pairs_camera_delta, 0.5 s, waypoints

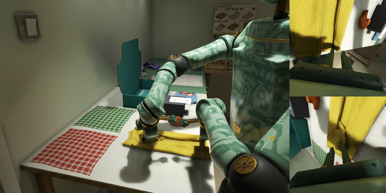R 8 143 798, -6 49 87, 22 86 -46, 22. L 244 151 795, 17 51 84, 18 -86 48, 22. Base. Camera 1266, 0 -93 -37

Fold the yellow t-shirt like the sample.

R: position x=+1 y=-8 z=-12 rotation rx=+0.0 ry=+0.1 rz=-0.1 | L: position x=-3 y=-6 z=-10 rotation rx=+0.0 ry=+0.1 rz=-0.1 | base forward=+0 left=+0 turn_left=+0.0
